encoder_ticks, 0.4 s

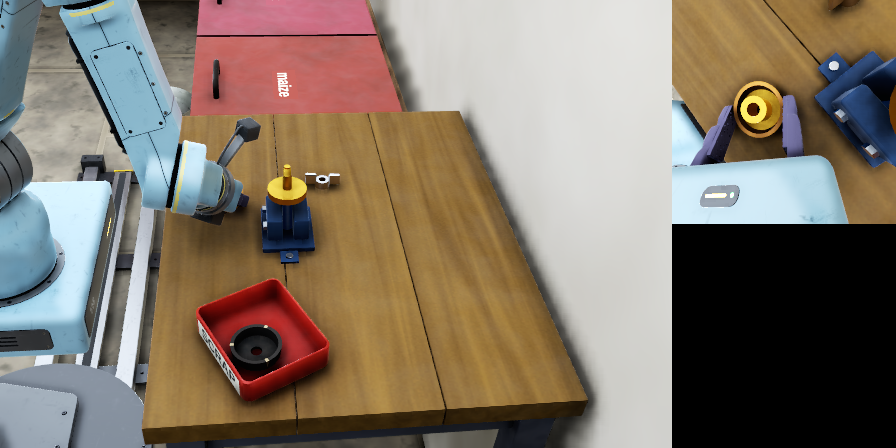R joints 26 19 2 144 65 55 10, 404 1 19, 36 64 -68, 87 -50 -1, 55. Torso joints 386. Camera 431 -836 666, 10 76 -64, 99 -10 4
2345,2265,2076,3685,2786,2670,2158,55,386

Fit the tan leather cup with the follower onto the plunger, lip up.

2343,2242,2074,3679,2757,2679,2194,48,386
